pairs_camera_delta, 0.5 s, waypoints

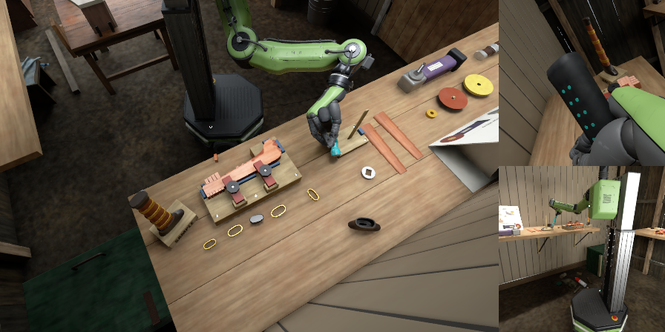R 206 -60 687, 26 96 11, -97 26 2, 0, tips 14 44 122, 20 50 126, 3 45 125, -12 46 120. Base. Camera 1623, -1 -43 -90

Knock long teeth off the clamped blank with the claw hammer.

position x=-4 y=+3 z=-3 rotation rx=-0.1 ry=+0.0 rz=+0.5 thumb thumb_x=+4 thumb_y=+16 thumb_z=-7 index index_x=+0 index_y=-14 index_z=-6 middle middle_x=+2 middle_y=-5 middle_z=-3 ring ring_x=+0 ring_y=+0 ring_z=+0 | base forward=+0 left=+0 turn_left=+0.0
